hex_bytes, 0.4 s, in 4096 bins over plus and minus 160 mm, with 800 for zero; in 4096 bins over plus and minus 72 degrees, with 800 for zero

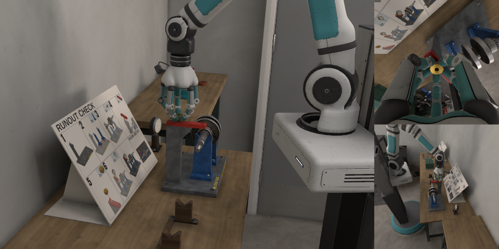R -10 422 1251, 0 100 0, 98 0 -21, 23, tips 0 -20 146, 19 -6 146, 11 16 146, -11 15 146, -18 -6 146. Base. Camera 657, 1 34 94, 100 -3 0

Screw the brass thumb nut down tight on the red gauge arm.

8057F87F880480247DD628007A482D8817CF83F83E86A8387C986B83477A7F683A800800800
